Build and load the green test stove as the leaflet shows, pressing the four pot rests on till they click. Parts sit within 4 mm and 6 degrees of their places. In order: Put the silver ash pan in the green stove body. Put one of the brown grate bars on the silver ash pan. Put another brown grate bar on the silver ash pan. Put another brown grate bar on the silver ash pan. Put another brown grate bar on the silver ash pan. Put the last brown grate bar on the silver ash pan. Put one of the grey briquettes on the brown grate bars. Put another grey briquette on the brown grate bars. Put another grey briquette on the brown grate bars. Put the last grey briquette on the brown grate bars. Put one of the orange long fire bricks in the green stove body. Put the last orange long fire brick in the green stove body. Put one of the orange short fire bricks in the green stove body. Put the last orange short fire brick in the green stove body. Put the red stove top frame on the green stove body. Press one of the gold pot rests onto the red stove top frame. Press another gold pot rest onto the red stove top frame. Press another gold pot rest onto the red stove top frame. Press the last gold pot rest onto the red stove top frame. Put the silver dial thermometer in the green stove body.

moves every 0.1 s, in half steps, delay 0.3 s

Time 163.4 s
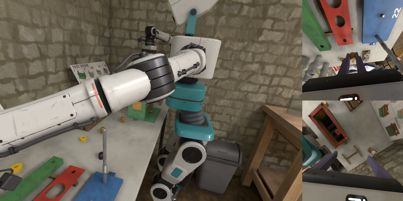C521 R497543527500600500446500584122e548486582 L433597258489587451598500479021e503516322

L537482604502476500500
L537482604502476500500
L537484604502474498500
L537484606502474498500
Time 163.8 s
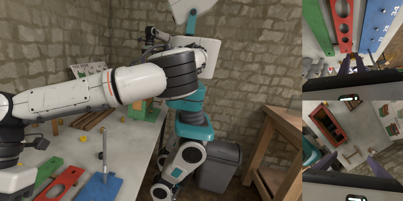C521 R497543527500600500446500584122e548486582 L440592278497586449600500495021e513511318

L537484608502476498500
L537484608502476498500
Re500502500 L537484606502476498500e475494510
L537484606502474498500
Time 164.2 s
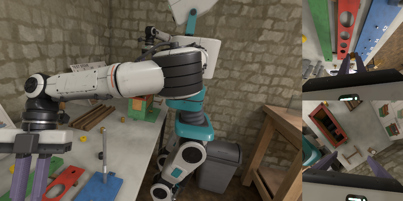C521 R497543527500600500446500584122e548486582 L448587301506586450599501513021e515511317

L537484608502474498500
L537484608502476498500
L537484608502476498500
L537484608502474498500
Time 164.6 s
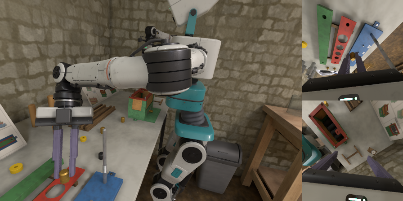C521 R497543527500600500446500584122e548487582 L456584324515586452595501532021e511510319

L540484610502474498500
L538484610502476498500e446494534
L538484610502476498500e443482538
Re500500500 L538484610502476498500e444470544
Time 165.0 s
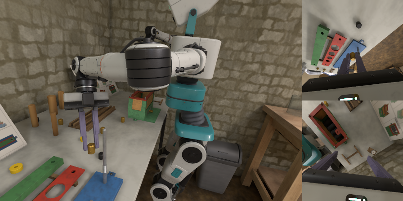C521 R497543527500600500446500584122e548487582 L464580347524587456587501548021e502510323

L538484610502476498500e444458550
L537482608502474498500e446456558
L538480610502474498500e450462560
L538482610502474500500
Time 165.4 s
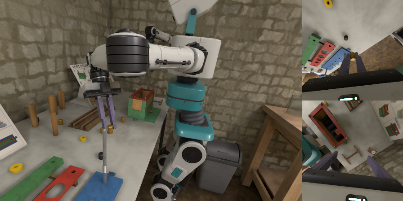C521 R497543527500600500446500584122e548486582 L473576370531587461578501563021e490506331

L536484610502474500500
L536482612502476498500
L536482612502476498500
L538482612504474497500
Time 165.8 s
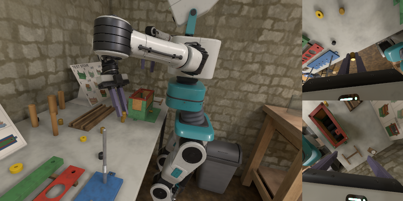C521 R497543527500600500446500584122e548487582 L480572394537587467564501576021e479499344

L538482610504474497500e472488571
L536482610502476498500e474486576
L536482612502476500500e479488578
L536482610502474500500
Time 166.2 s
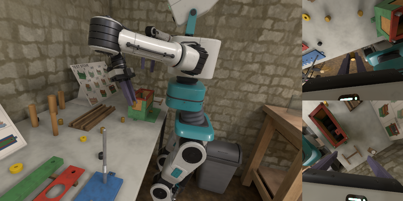C521 R497543527500600500446500584122e548487582 L488568417543587475549501587021e471497359

L533482606502476500500e486502573
L529488591502480498500
L522496568502484498500
L514512538502490500500
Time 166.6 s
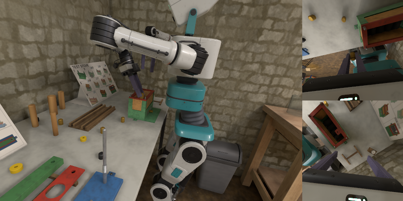C521 R497543527500600500446500584122e548487582 L496564441547587483533501595021e466494376

L504522514
L500518502
hold
hold
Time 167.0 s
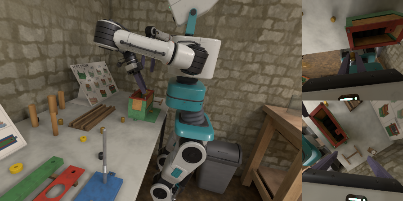C521 R497543527500600500446500584122e548487582 L500565453548587488523500597021e464496387

hold
L500502500
L500506500
L502514500
L500520500
